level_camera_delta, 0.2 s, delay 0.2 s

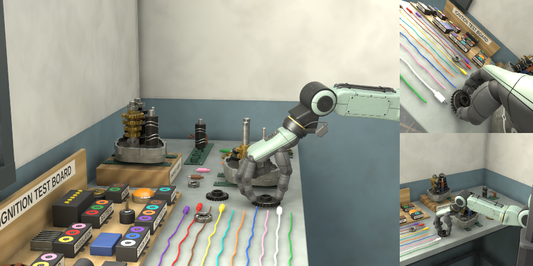R 158 429 1315, 0 100 1, -100 0 -3, 47, tips 19 23 148, 31 88 149, 8 92 150, -14 50 70. Base. Camera 457, 0 21 98, 100 0 0

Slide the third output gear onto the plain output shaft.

R499418504500500501485t506545484i498480495m500476492r500501498
